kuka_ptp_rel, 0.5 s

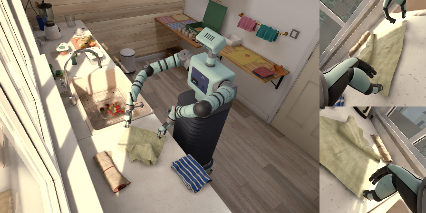R joints 67 34 -67 68 84 -52 20, 600 -70 949, 1 0 -100, 75 66 1, 27, tips 13 20 105, 18 59 106, 4 59 106. L joints 99 42 -119 119 62 -78 151, 435 122 948, 0 1 -100, -98 -18 -1, 28, tips 13 -19 105, 17 -59 105, 3 -59 105. Torso joints 337. Base. Camera 968 901 2063, -40 -63 -67, -87 49 6

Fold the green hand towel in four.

R: PTP_REL {A1 -1.54, A2 -2.77, A3 -0.07, A4 -4.46, A5 -0.87, A6 2.62, A7 -3.45}
R: GRIP(26.9)
L: PTP_REL {A1 -3.75, A2 -1.39, A3 -0.51, A4 -2.20, A5 -3.43, A6 -0.08, A7 1.12}
L: GRIP(27.0)
